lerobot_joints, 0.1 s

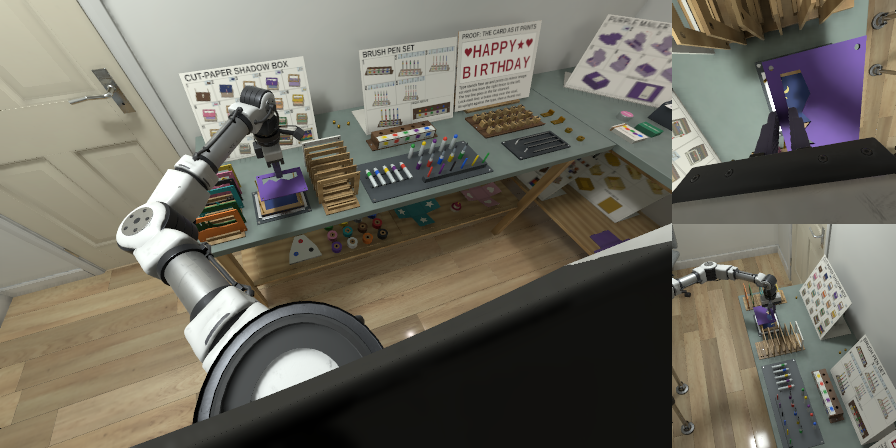R joints -37 80 81 82 -79 -95 47, 835 -43 105, 3 -2 -100, -100 2 -3, 15. Torso joints 669. Base. Camera 238 -24 643, 54 -19 -82, -33 -94 0
{"j1.pos": -36.5, "j2.pos": 80.4, "j3.pos": 81.0, "j4.pos": 81.7, "j5.pos": -78.9, "j6.pos": -95.4, "j7.pos": 47.2, "grip.pos": 14, "t1.pos": 668.5, "forward.pos": 0.0, "left.pos": 0.0, "turn_left.pos": 0.0}

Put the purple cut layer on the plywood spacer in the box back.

{"j1.pos": -37.0, "j2.pos": 80.3, "j3.pos": 80.8, "j4.pos": 83.8, "j5.pos": -79.3, "j6.pos": -96.1, "j7.pos": 45.6, "grip.pos": 0, "t1.pos": 668.6, "forward.pos": 0.0, "left.pos": 0.0, "turn_left.pos": 0.0}
